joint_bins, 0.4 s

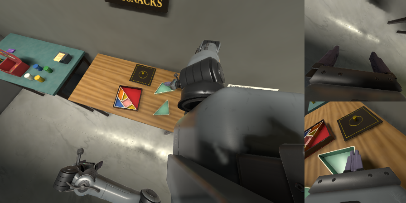R joints -45 62 -52 79 66 -8 -88, 96 -581 912, 76 -30 -58, -44 -89 -11, 2. L joints 15 -5 -15 92 8 -103 101, 514 113 1049, 7 -6 -100, -100 -6 -6, 94. Torso joints 656. Base. Head -83 69. Camera 166 -56 1763, 4 -36 -93, -99 -12 0

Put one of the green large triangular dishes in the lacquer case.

161 147 121 135 92 165 100 1 128 128 128 128 128 128 128 255 128 128 128 128 128 128
